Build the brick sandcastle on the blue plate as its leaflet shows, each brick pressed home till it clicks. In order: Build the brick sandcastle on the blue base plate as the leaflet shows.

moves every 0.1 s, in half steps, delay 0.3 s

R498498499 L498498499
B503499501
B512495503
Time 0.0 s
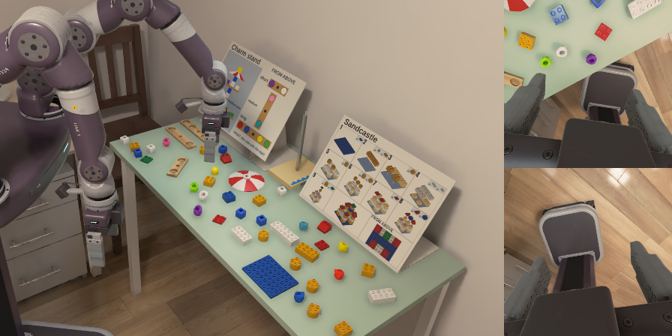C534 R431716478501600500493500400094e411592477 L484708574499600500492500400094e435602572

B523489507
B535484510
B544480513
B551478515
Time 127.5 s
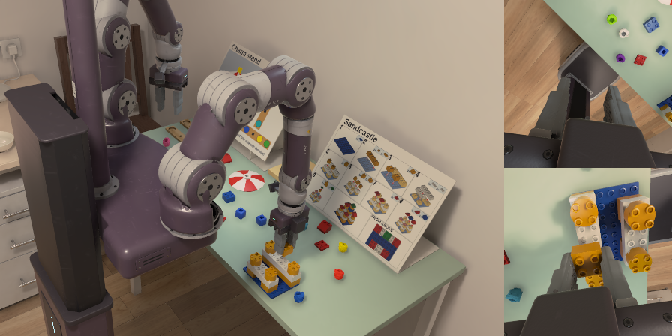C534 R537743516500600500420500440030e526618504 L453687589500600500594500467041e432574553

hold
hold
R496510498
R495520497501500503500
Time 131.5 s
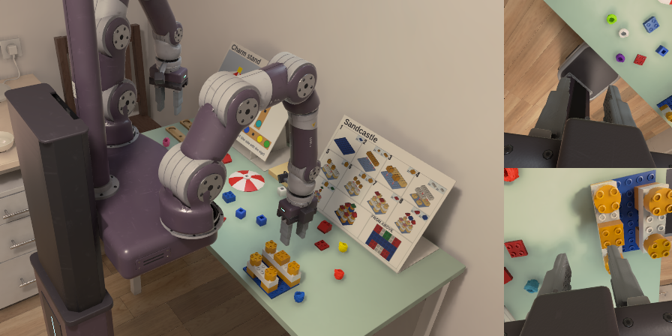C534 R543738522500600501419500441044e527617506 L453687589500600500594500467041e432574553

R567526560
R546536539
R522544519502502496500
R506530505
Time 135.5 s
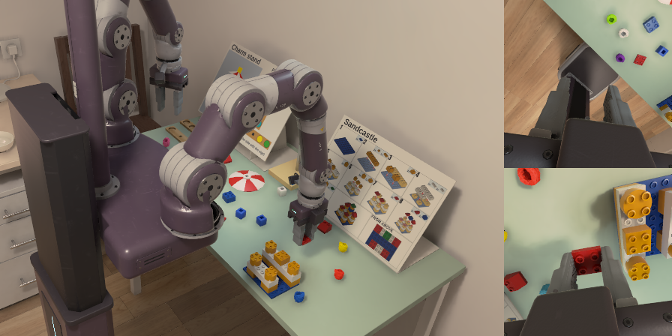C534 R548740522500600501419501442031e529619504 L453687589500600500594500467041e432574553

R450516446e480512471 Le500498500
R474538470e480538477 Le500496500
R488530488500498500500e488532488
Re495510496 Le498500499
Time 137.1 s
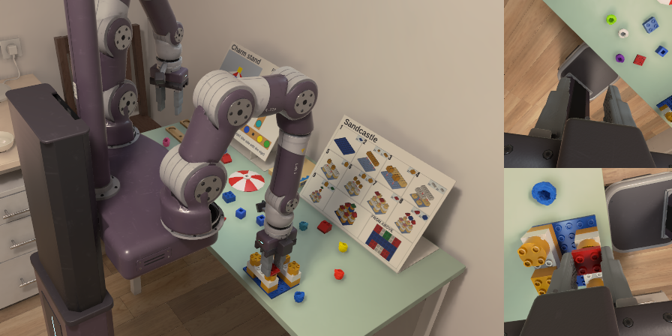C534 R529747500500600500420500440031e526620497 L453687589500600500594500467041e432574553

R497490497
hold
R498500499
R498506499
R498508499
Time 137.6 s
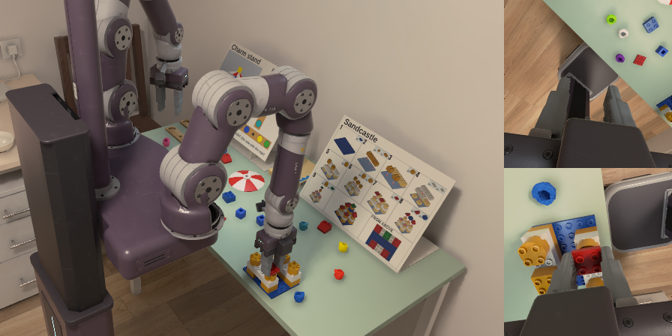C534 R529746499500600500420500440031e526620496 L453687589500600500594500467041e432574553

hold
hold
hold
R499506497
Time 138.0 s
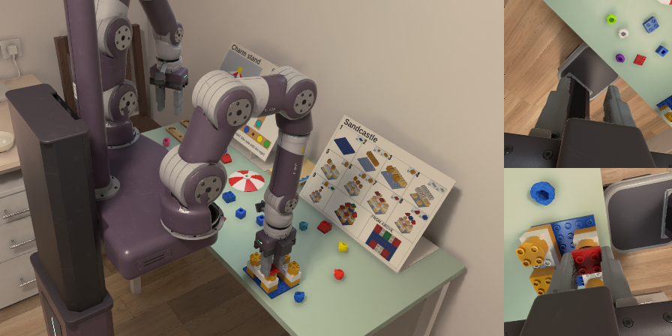C534 R529747499500600500420500440031e526620496 L453687589500600500594500467041e432574553

R499510497
R499512497
R497514497
hold
hold
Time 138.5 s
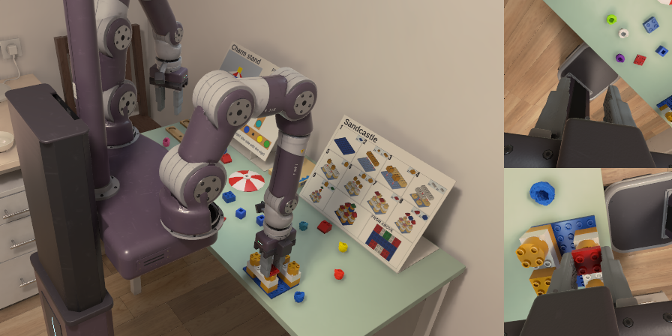C534 R529747499500600500420500440031e526621497 L453687589500600500594500467041e432574553

R499506497
R499502497
hold
R498500499500500500511
hold
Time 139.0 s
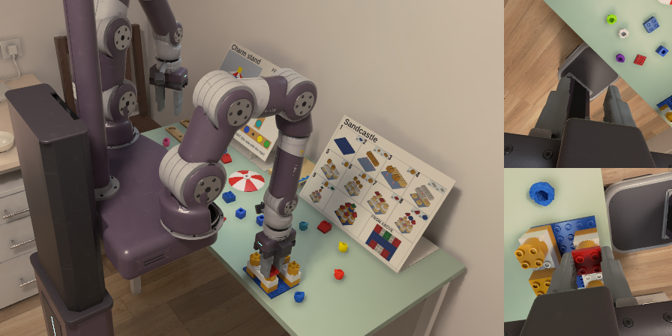C534 R529748499500600500420500440031e526621497 L453687589500600500594500467041e432574553

hold
hold
hold
hold
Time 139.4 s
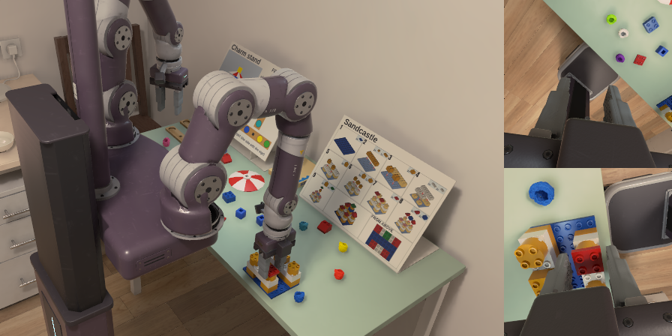C534 R529748499500600500420500440042e526621497 L453687589500600500594500467041e432574553

R499462497500494500500e494464495 L519528487500502500503
R500424496500486500500 L541558477500504500500
R506402487500474500500 L557578471500504500500
R508396473500464500500e481448474 L564588466501504498500e573556538
R512392459500458500500 L566592462502506496500e581566530
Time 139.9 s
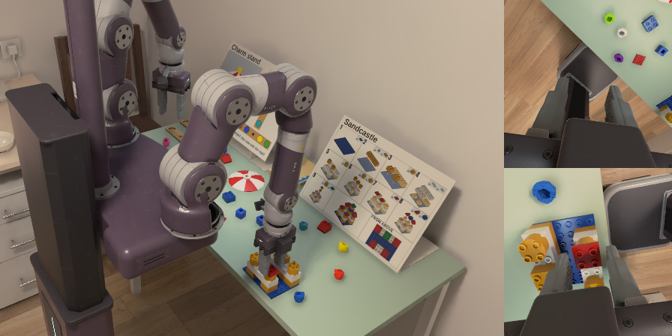C534 R529742499500600500422500438042e525619496 L456691588499600500594500466044e434574555

R514390449499456502500 L569592461500506496500
R516392446499456502500 L569592461499506497500
R515394448499458502500 L566594462499506497500
R513396449499460502500 L566592462500506496500
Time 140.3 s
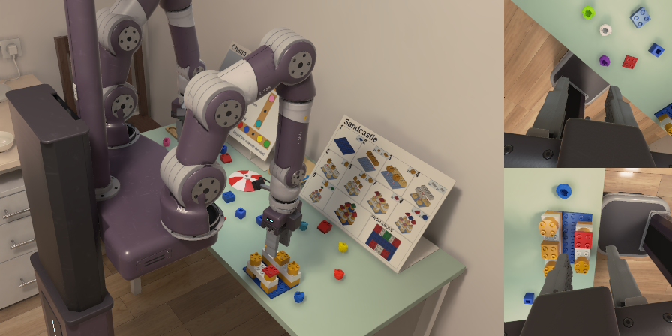C534 R531720493501600500441501419042e521597488 L469710581499600500593501463044e450585565

R511404452497460501500 L566592462502506496500
R512420459497466501500e455478477 L564590466501506498500e555592472
R510436469497474501500 L560584470501504498500e533590467
R504462482497486501500e467492489 L540574479502504496500e523578478
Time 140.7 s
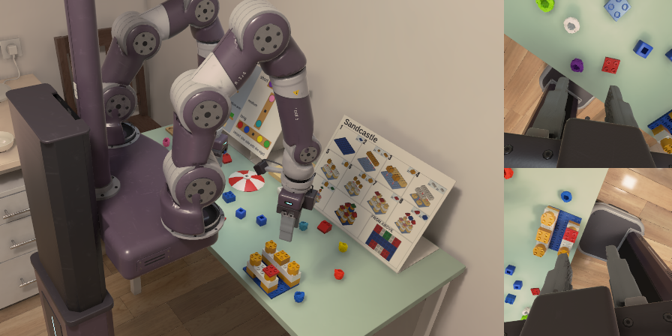C534 R534697482501600501469502405042e506580473 L484731573499600499591501459044e472602569

R497486492e490498498 L518562489e514564489
L506534496501502498500e504536495
R498500499 L501512498
hold
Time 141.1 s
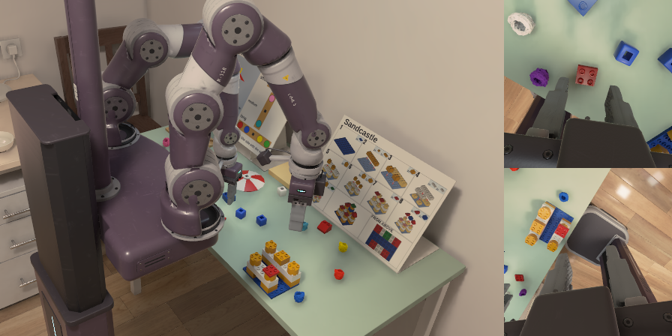C534 R536686477500600500484500401042e495575467 L494748568499600500590501456044e482621564

hold
L487504490
Re502500501 L480512482e492510490
L484522486501498498500e495520491
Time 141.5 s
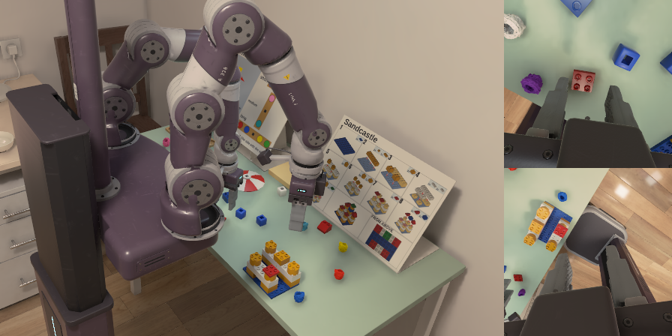C534 R536687477500600500484500401042e495575467 L495752568500600500590500456044e483626564

Re498500499 L494530495e501530498
Re500498500 L498538499500500500500e504538502
Re502496501 L498540499e502540501
L496532498e502534501
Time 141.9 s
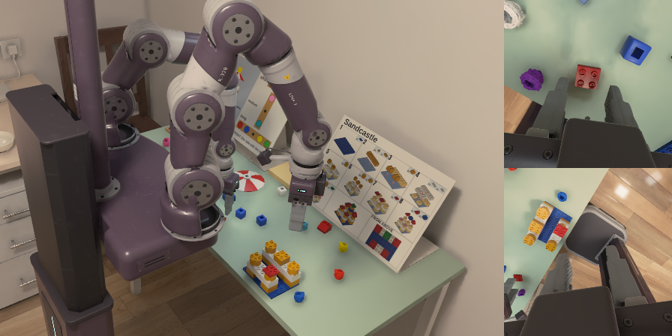C534 R536687476500600500484500401042e495575467 L492755565500600500590500456044e482628562

Re498500499 L498520499e500522500
L498510499e500512500
Le500504500
hold
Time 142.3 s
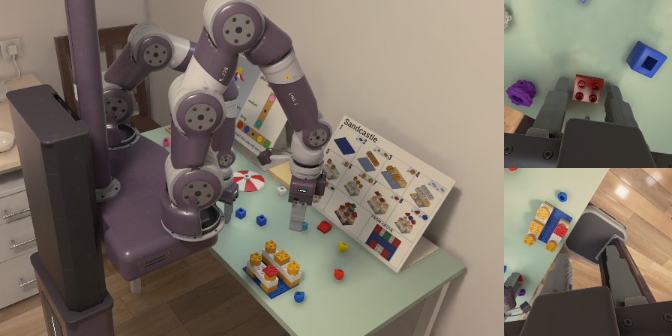C534 R536687477500600500484500401042e495575467 L492763565500600500590500456044e483636562

L500498500500500500460
L497498501500500500460
L497498501500500500461
hold
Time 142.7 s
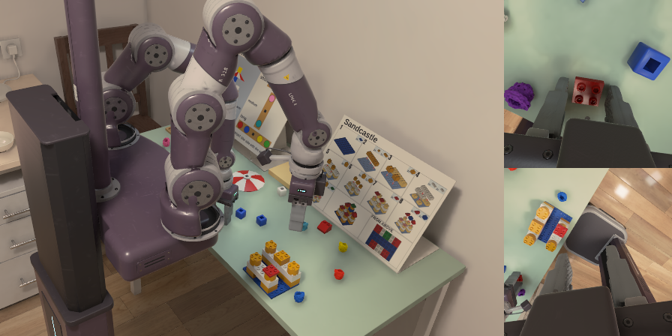C534 R536687476500600500484500401042e495575467 L492764565500600500590500456044e483638562

L498494499
L498466499
L498434499
L498414499
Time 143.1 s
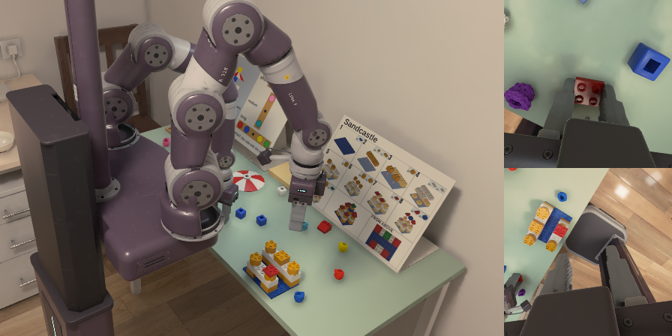C534 R536687476500600500484500401042e495575467 L492764566500600500590500456031e483638562

L498414499500500500500
L498444499
hold
hold
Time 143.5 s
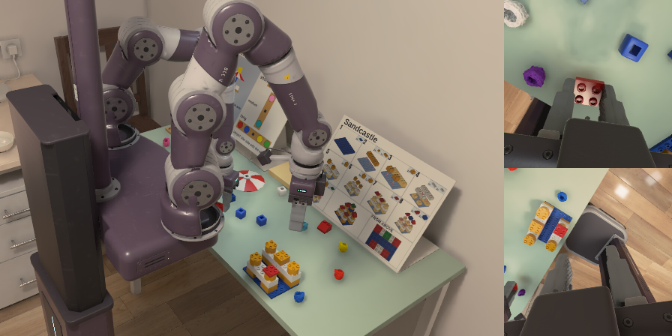C534 R536687476500600500484500401042e495575467 L492750565501600500590500456031e480626561

hold
L498474499
L498450499
L498444499
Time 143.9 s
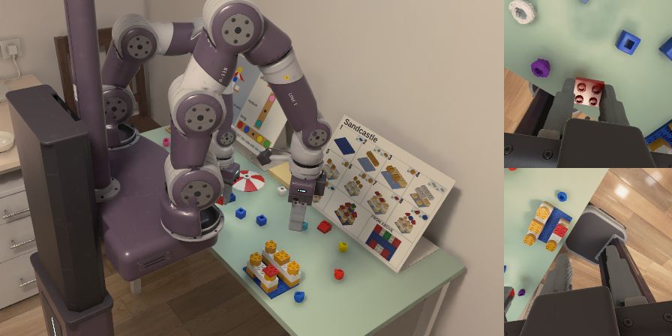C534 R536687476500600500484500401042e495575467 L492745565500600500590500456031e477620560

L498454499
L498472499
hold
hold
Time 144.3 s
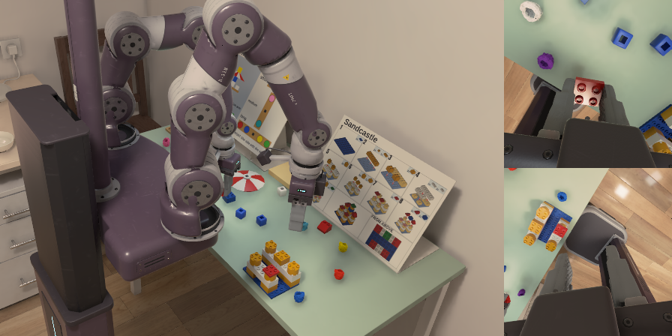C534 R536687476500600500484500401042e495575467 L492736565501600500590499456031e474613559

hold
hold
B500499493
B500499481
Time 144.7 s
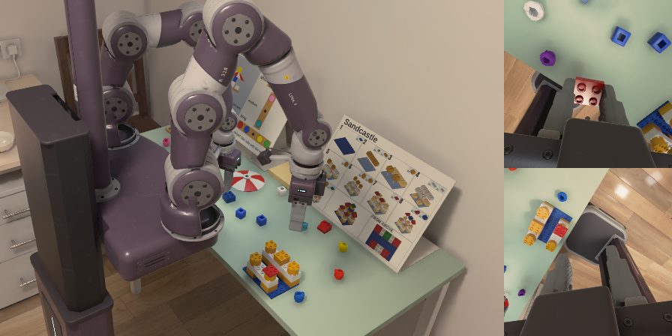C534 R536687476500600500484500401042e495575467 L492734565500600500590500456031e472610558

B500498468
B499497456
B499496445
B499496436
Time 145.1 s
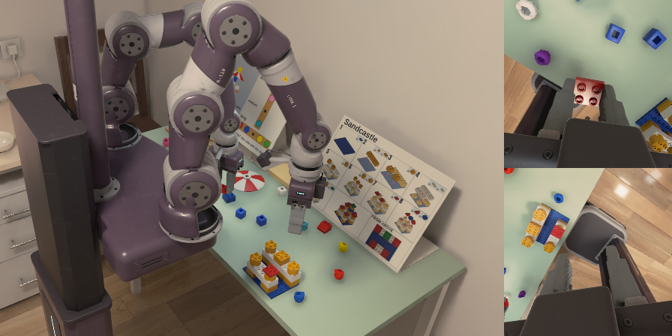C534 R535687473500600500480500402042e494575465 L495734563500600500588500453031e474610557

B499495429
B499495426
B499495425
B499495426
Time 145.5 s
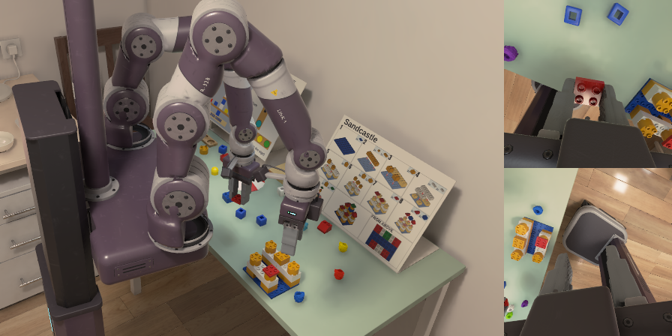C534 R531687455500600500463500407042e490575456 L507734551500600500579500438031e484610549

B499495430
B499496437
B499496446
B500497457
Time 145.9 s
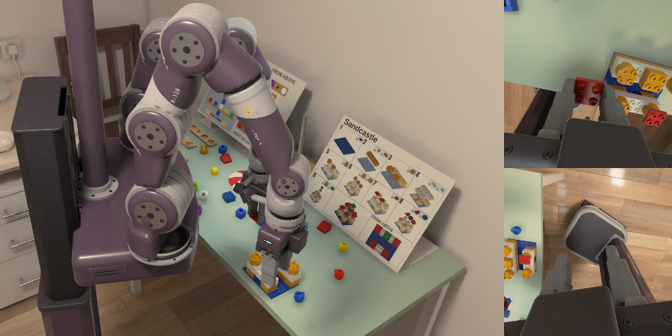C534 R521687433500600500444500417042e481575443 L519734532500600500563500422031e497610536

B500498469
B500499483
hold
hold
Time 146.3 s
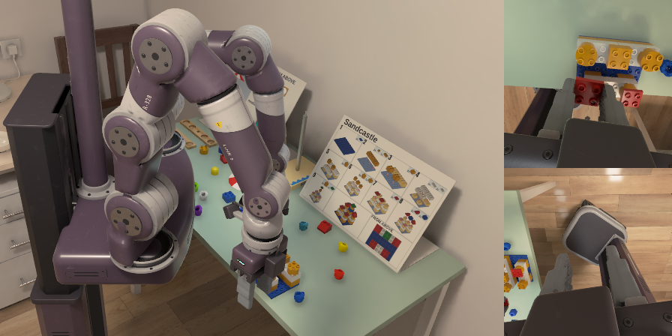C534 R512687420500600500432500427042e473575436 L525734519500600500551500414031e504610525

hold
hold
hold
L481516489500492500500
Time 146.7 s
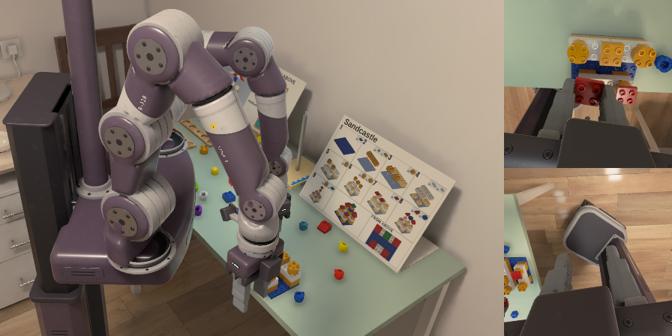C534 R511687419500600500430500428042e472575435 L525734517500600500549500413031e505610522

L466534478500484500500
L468542479500482500500
L479540488498484499500
L489524495
hold
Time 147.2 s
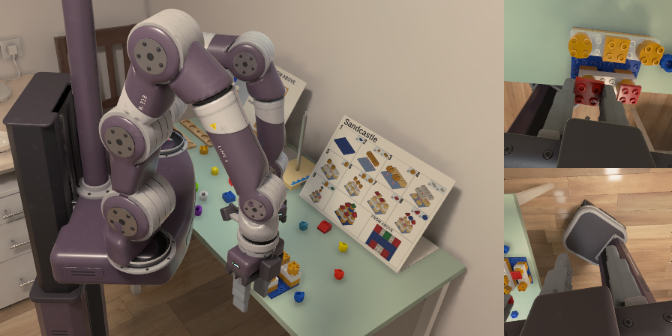C534 R511687419500600500431500428042e472575435 L522738515500600500554500416031e505613520

L497500501500500500500
hold
hold
L494502493500502500500
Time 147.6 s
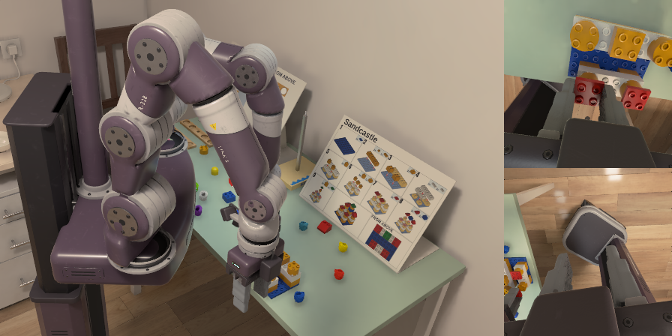C534 R511687419500600500431500428042e472575435 L519743513500600500560500420031e507617518

L488508488501502503500
L491512491
L495512496
Re502500501 L497510501e495512502
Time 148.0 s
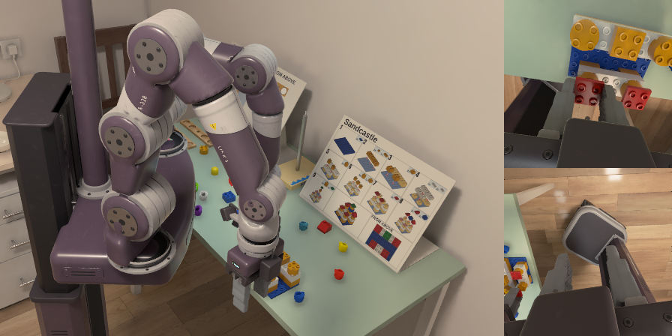C534 R511687419500600500431500428042e472575435 L519744513500600500560500420031e507618517

L499508502e495510502
L497504501e497506501
Le500502500
hold
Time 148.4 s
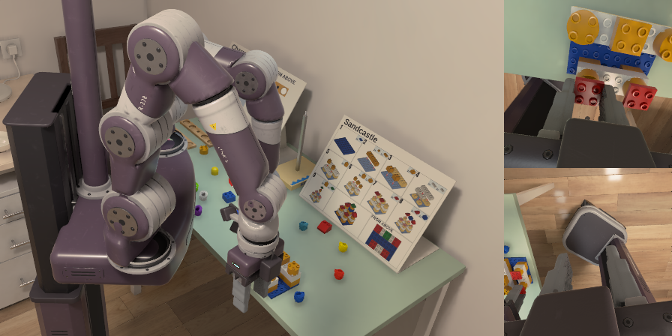C534 R511687419500600500431500428042e472575435 L518747511499600501559501419031e507621516

hold
L499504502
Re500498500 L499510502e495512502
L497512501e495514502
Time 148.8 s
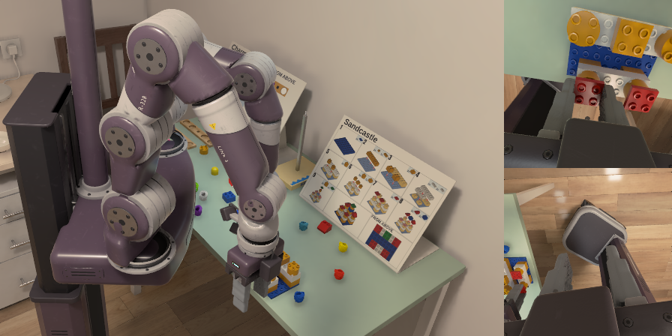C534 R511687419500600500431500428042e472575435 L518747511499600501559501419031e507621516

L497514501e497514501
Re495502502 Le497512501
hold
hold
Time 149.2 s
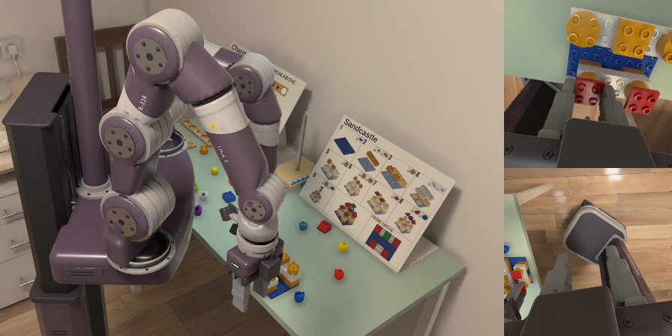C534 R511687419500600500431500428042e472575435 L518748511499600501559501419031e506622516

hold
L499506502
L499502502
hold
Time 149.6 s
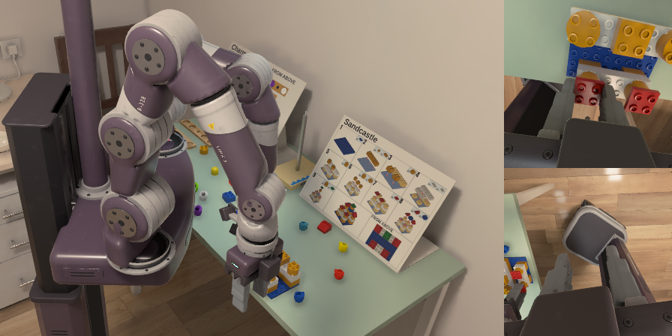C534 R511687419500600500431500428042e471575435 L518748511499600500559501419031e505623516

L499500502498500499511
hold
hold
hold
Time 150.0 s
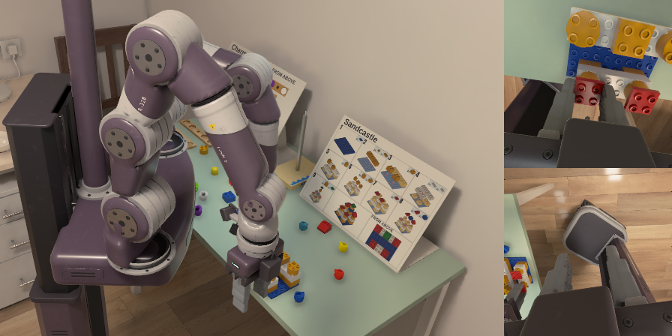C534 R511687419500600500431500428042e471575435 L518748511499600500559501419034e505623516

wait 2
L500460500
L498424508
L486434549500502500500
L475466592502504501500
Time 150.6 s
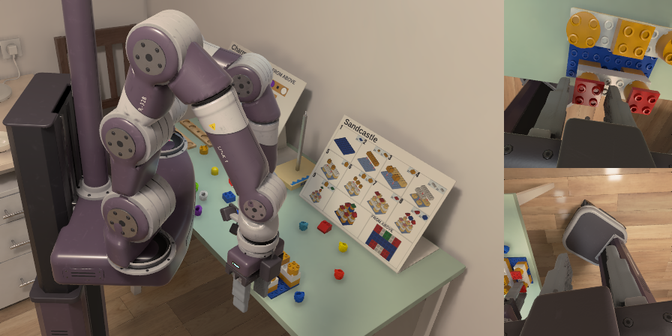C534 R511687419500600500431500428042e471575435 L518748511500600500559500419042e505623517

L468494617502504501500
Re500498500 L465510625502504501500e495504588
Re500496500 L464516626502504501500e478514591
Re500496500 L464516626502504501500e470518594
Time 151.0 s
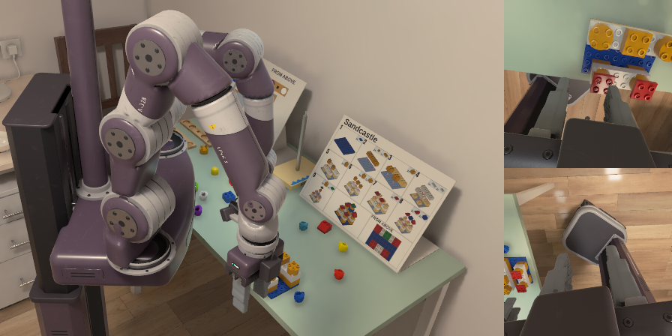C534 R511687419500600500431500428042e471575435 L516736521500600499558499419042e499611525

L463516628502504501500e472516595
Re497500501 L461516627e473518593
Re500498500 L463516628503506499500e468520589
L461516627504508500500
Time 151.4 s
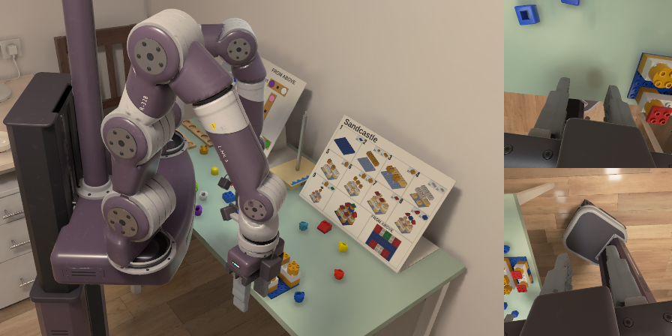C534 R511686419500600500431500428042e472575435 L509739547500600499556499417042e496613545

L461518623
L463522613504502502500
L473536582504502502500
L483544547504502502500
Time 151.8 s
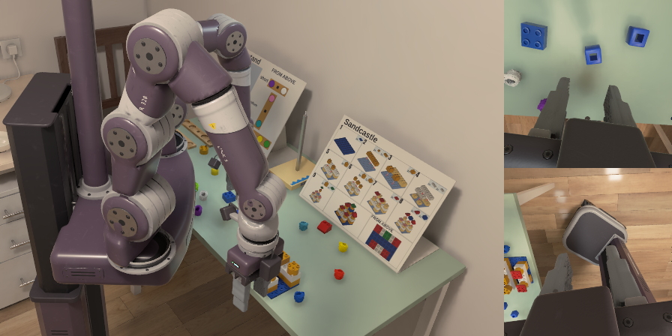C534 R511686419500600500431500428042e472575435 L502743573501600498552498415042e489618564

L491530520
L496510505
L498500499
hold
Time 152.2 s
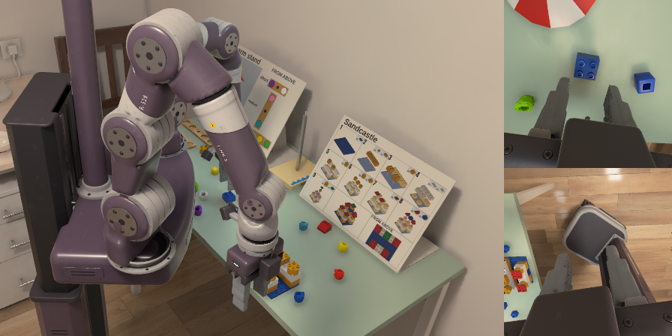C534 R511686419500600500431500428042e472575435 L497750591500600499551499414042e486625577

hold
hold
L506516501
L514532502
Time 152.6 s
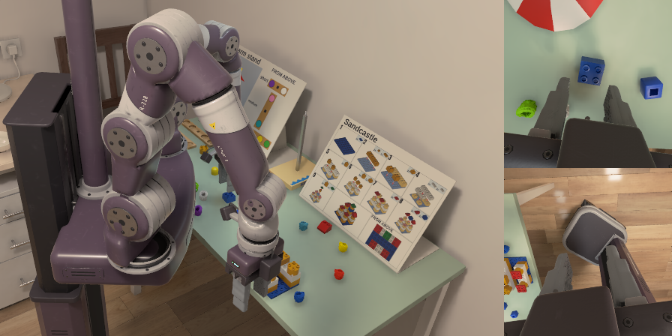C534 R511687419500600500431500428042e472575435 L497751591500600500551500414042e486627577

L511540501
L503538499
L498532499
L498522499
